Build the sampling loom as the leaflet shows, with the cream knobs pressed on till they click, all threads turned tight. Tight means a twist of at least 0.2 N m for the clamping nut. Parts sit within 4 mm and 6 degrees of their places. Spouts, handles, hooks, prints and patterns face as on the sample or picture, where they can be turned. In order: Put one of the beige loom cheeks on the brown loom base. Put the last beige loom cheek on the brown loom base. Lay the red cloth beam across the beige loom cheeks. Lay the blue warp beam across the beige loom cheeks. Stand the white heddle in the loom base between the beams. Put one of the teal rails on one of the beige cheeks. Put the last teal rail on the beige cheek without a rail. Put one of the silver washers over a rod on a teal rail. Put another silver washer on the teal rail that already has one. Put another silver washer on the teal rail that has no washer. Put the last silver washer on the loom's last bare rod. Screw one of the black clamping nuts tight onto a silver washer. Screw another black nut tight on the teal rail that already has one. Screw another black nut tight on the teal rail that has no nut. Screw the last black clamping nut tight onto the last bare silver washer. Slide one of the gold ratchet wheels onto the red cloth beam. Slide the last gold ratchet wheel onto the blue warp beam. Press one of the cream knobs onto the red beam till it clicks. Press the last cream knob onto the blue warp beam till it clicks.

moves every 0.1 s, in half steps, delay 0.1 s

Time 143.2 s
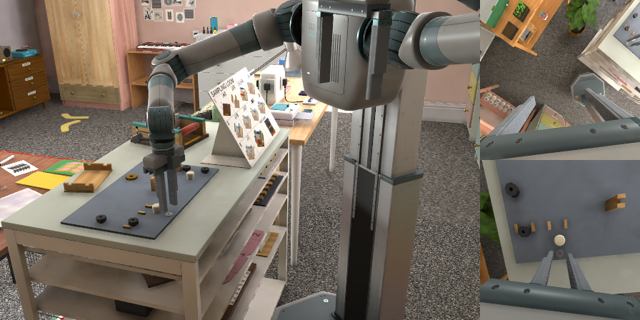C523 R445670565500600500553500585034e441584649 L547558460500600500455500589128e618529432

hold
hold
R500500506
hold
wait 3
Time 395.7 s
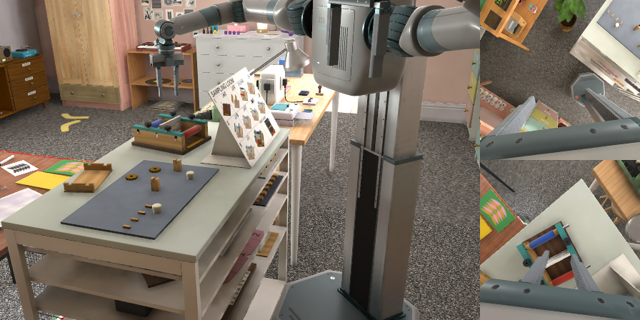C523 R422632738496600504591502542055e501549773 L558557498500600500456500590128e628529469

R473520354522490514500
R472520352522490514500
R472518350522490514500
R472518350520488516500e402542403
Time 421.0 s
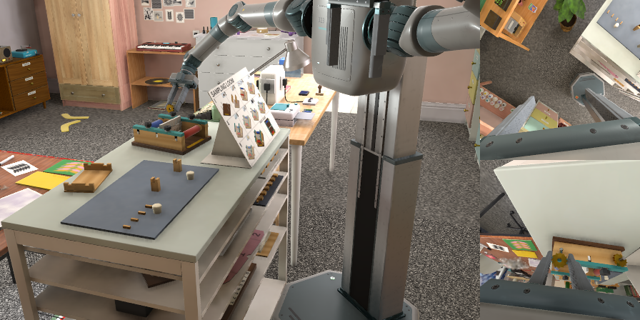C523 R419655767466571438588500452040e501557773 L558557498500600500456500590128e628529469

hold
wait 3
R503494496
hold
hold
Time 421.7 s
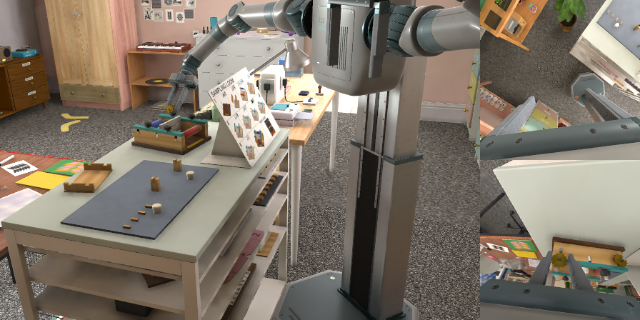C523 R419656767466571438588500452040e501557773 L558557498500600500456500590128e628529469

R503494496498500500500
hold
hold
hold
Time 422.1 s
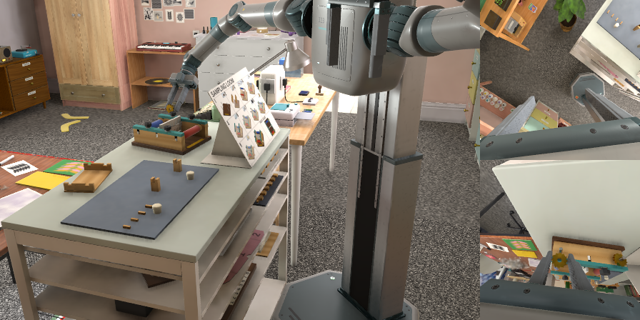C523 R419655766466571438588500452040e501557773 L558557498500600500456500590128e628529469

R502498500
hold
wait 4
R504510500
R504524500
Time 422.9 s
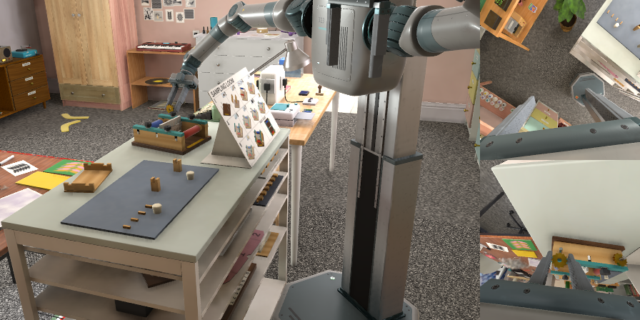C523 R419655766466570438588500452040e501557773 L558557498500600500456500590128e628529469

R504542500500498500500
R504550500
R502546496
R501534494498500502500e475530479
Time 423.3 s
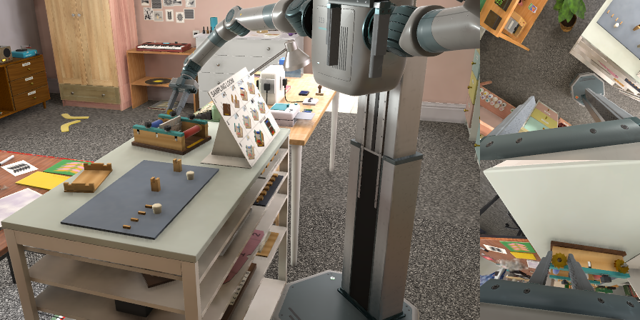C523 R420662766467570437588499453040e498561770 L558557498500600500456500590128e628529469

Re482518486
R502504496500500502500
hold
hold
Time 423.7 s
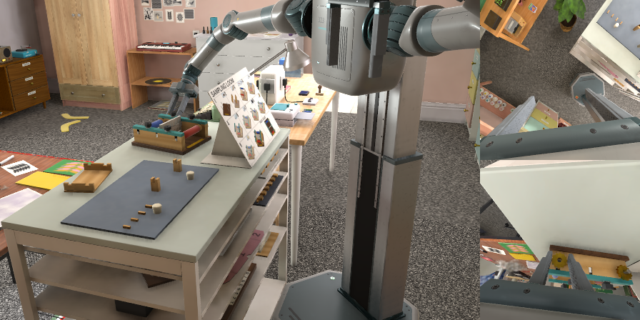C523 R419665766466570437588500453040e495565768 L558557498500600500456500590128e628529469

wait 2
R500498498
R499498494498500500500
R497498490
R497496488
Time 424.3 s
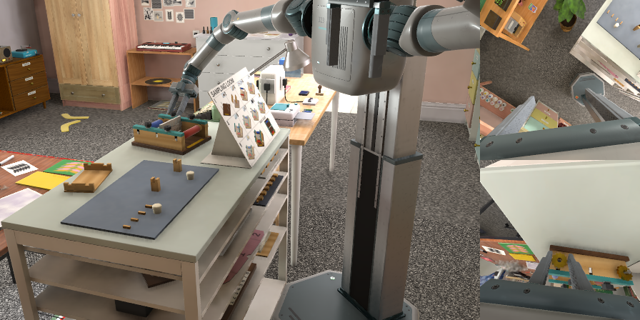C523 R419665765467570437588500453040e495565768 L558557498500600500456500590128e628529469

R497496488
R496496486
R496496486
R496496486
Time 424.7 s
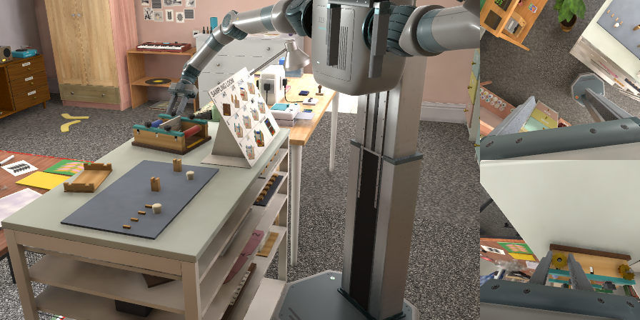C523 R418665764467570436588500453040e495565767 L558557498500600500456500590128e628529469

R495496489
R497496488
R497496488
R496496486
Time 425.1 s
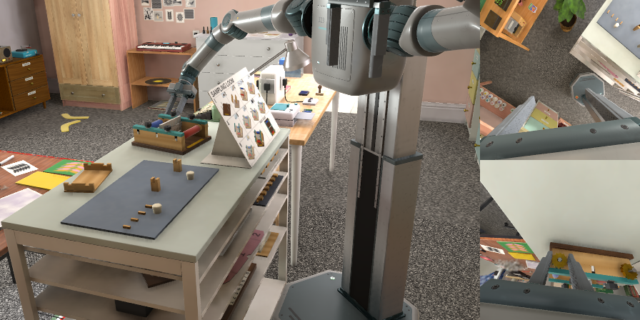C523 R417665762467570437588500453040e494564767 L558557498500600500456500590128e628529469

hold
R499496492
hold
hold
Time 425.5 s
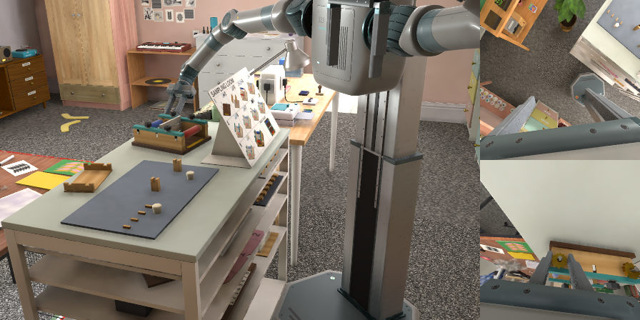C523 R416665760467570437588500453040e494564768 L558557498500600500456500590128e628529469

hold
R502498500500500500515
hold
hold
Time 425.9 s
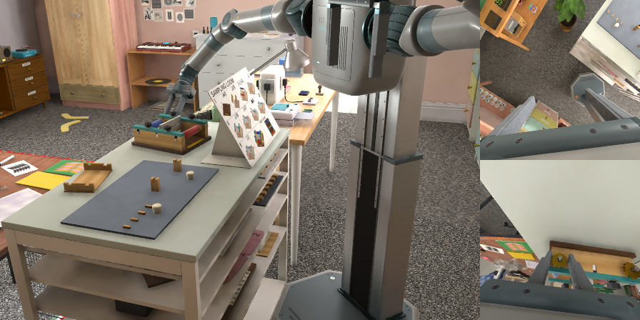C523 R416665760467570437588500453054e494564768 L558557498500600500456500590128e628529469

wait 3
R510480513
R517460526
R522426532506496501500
R521402522512492503500
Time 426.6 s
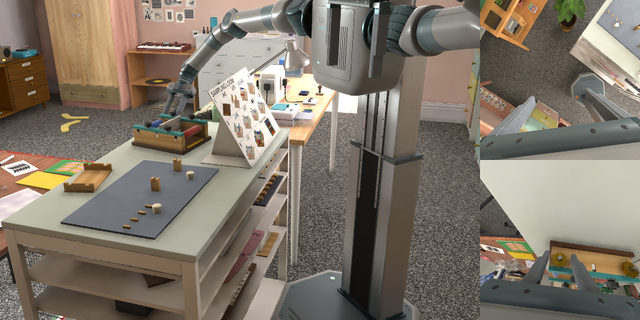C523 R417664762467570437588500453055e495563768 L558557498500600500456500590128e628529469

R517394490523486503500
R510400452531480504500
R504420413535478506500
R498444385537478508486
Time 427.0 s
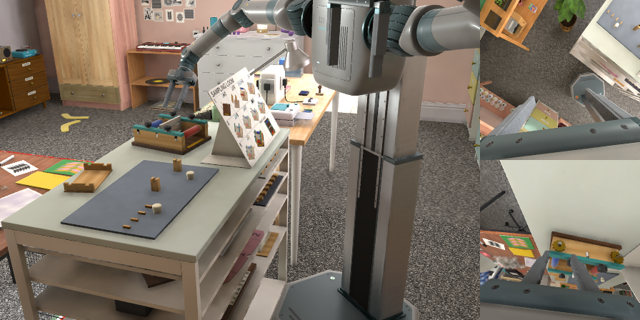C523 R420650762470575441591504458055e506552776 L558557498500600500456500590128e628529469

R496466366535478508500
R497482355533478508500
R496492349531478508500
R498496349531480508500
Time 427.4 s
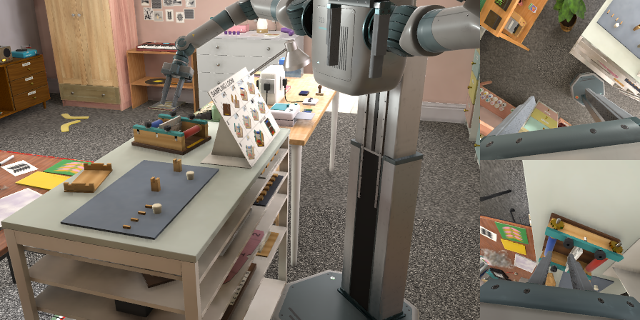C523 R419643744473584453595514471041e512546779 L558557498500600500456500590128e628529469

R498498349531480506500
R498500349533480506500
R498500349533480506500
R498500351533480506500
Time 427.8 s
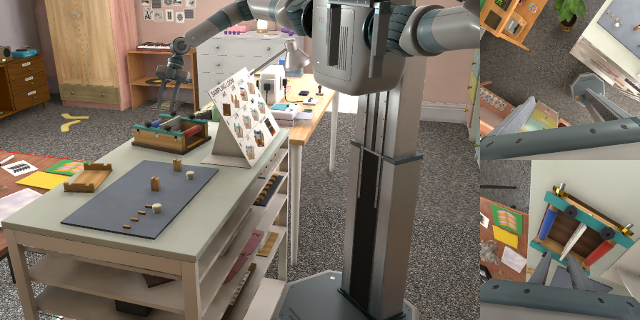C523 R419643721475590465597521484041e507547776 L558557498500600500456500590128e628529469

R496498351533480508500
R496498351531480508500
R498498351531480508500
R500500351531482506500
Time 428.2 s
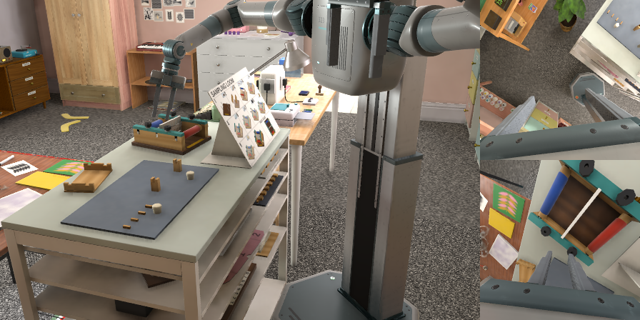C523 R419644698475594479597525499041e494555769 L558557498500600500456500590128e628529469

R504502350533482506500e386556387
R506502350533480506500
R510502352533480506500
R512504351533480506500
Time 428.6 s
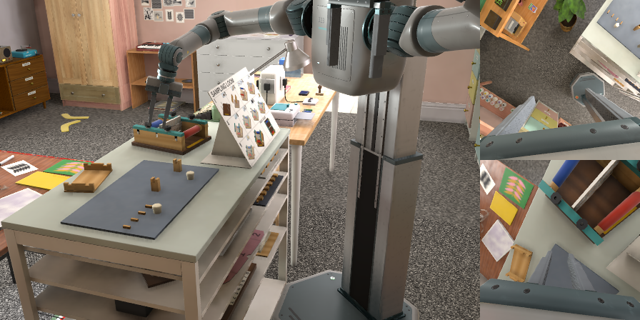C523 R419645675474596492595527513041e478564753 L558557498500600500456500590128e628529469

R517506353533480506500
R521508353533480506500e411538325
R523508352533480506500e420528316
R525508352533480506500
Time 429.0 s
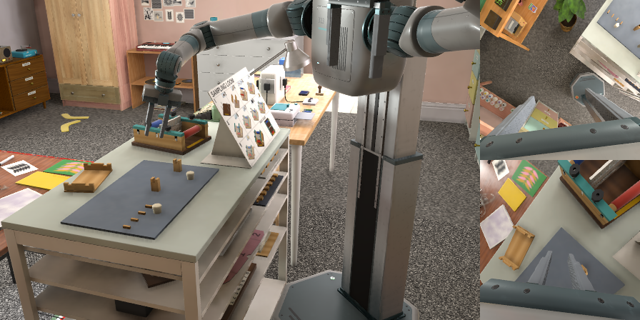C523 R420646652471596506592526528041e463571730 L558557498500600500456500590128e628530469

R525508354533480506500
R525508354533480506500
R527508354533480506500
R527508354533480506500
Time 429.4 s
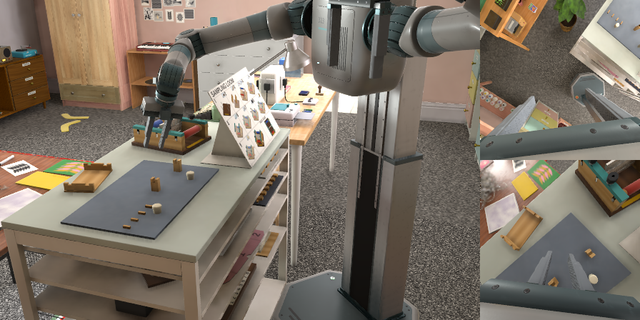C523 R424647630467592519588523541041e453575702 L558558498500600500456500590128e628529469

R527508354531480506500e501510292
R525508354531480506500e516506293
R525508354531480506500e530502297
R525508354531480506500
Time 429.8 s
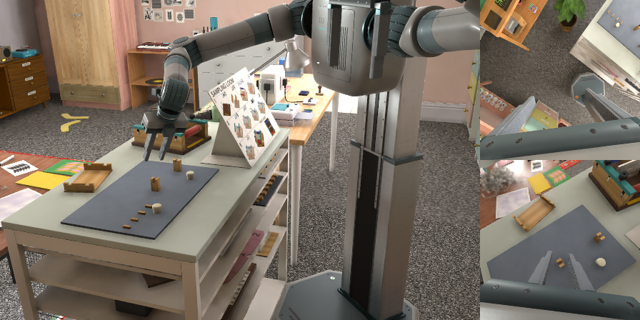C523 R427649607462587531583517554041e452577671 L558558498500600500456500590128e628529469

R525514354529480507500
R525520358529480507500
R522534377529480507500
R517548403531480506500
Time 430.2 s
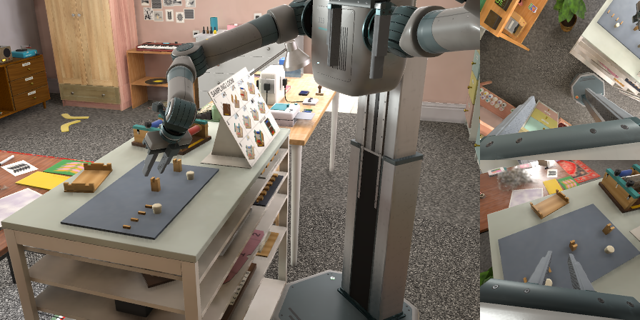C523 R431651585456580541576509564041e460578640 L558558498500600500456500590128e628529469

R509552441525482505500
R504548469519486504500
R499536490
R500526500
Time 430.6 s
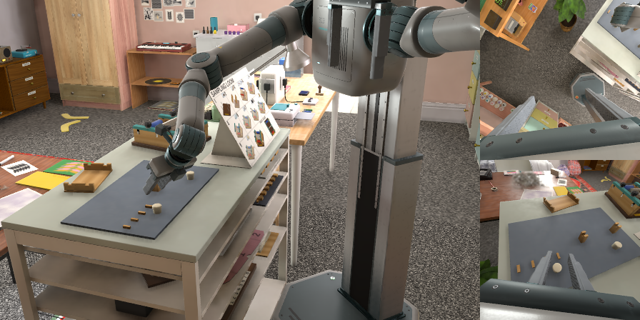C523 R433659572450572548570501571041e473582620 L558558497500600500456500590128e628529469

hold
hold
hold
hold
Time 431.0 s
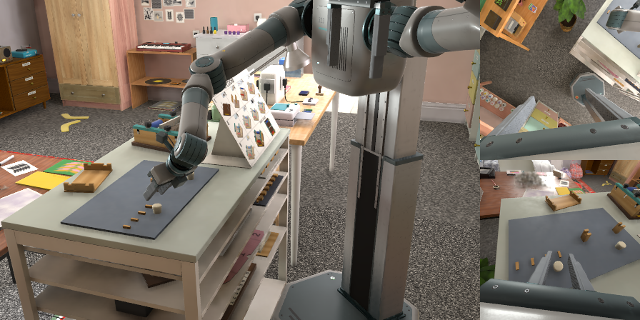C523 R433662571449571549569500573041e475584619 L558557498500600500456500590128e628529469

hold
hold
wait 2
R501500506
R501500508
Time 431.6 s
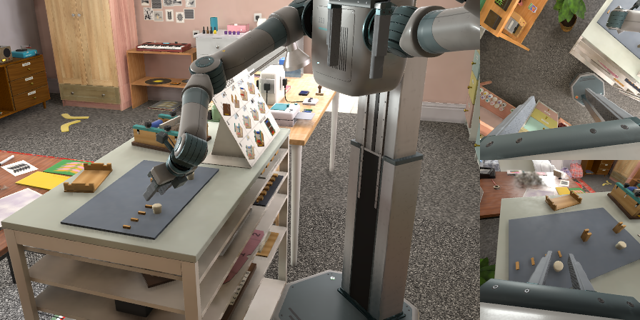C523 R433662571449571548569500573041e475584619 L558558498500600500456500590128e628529469

hold
hold
R500498504
hold
hold
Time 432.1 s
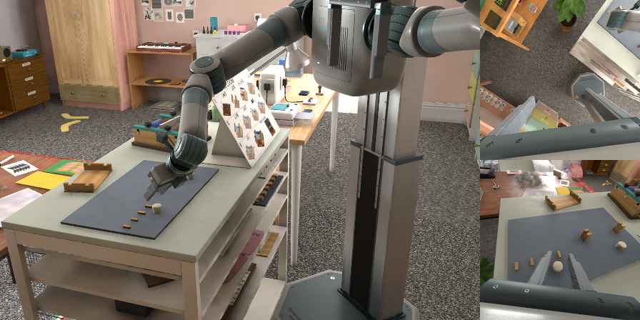C523 R433663572449571548569500573041e474584619 L558558498500600500456500590128e628529469

R502516502
R504534500
R504546500
R502546502
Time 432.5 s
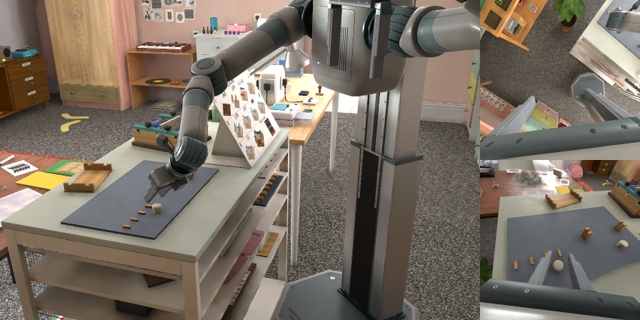C523 R433665572449571549569500573041e475585619 L558558498500600500456500590128e628529469

R502538502
R502528502
hold
hold
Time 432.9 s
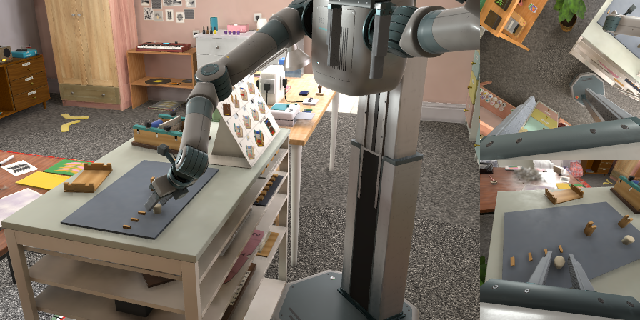C523 R433672571449571549569500573041e479589617 L558558498500600500456500590128e628529469

R500500504
R500498504500500502460
hold
hold
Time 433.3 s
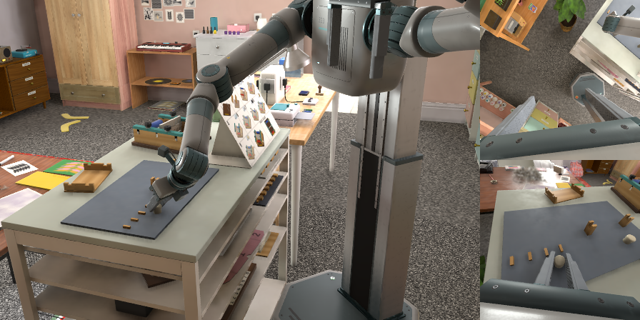C523 R433672572449571549569500573026e480590616 L558558498500600500456500590128e628529469

hold
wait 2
R502480504
R502458504
R500424502
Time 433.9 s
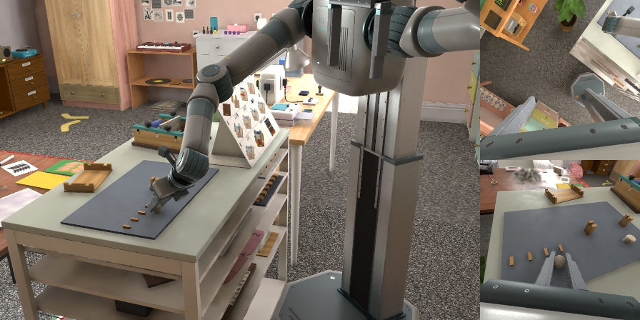C523 R433672572448570549569500573024e480590616 L558558498500600500456500590128e628529469

R500400504
R500380504
R502368504500500498500e457406509
R500366504e462386501
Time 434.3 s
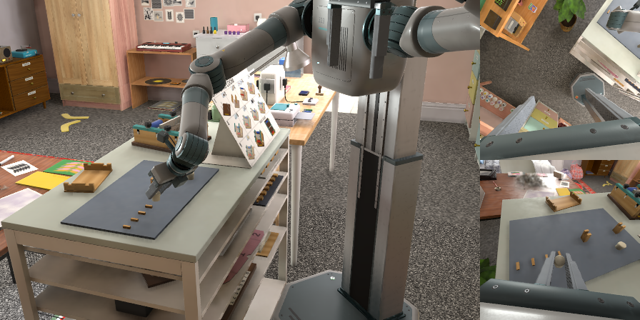C523 R433659571448571548568501573024e474583620 L558558498500600500456500590128e628529469

R502372504e471376491
R502394504e482390488
R502420504e492410487
R502450504e499440490
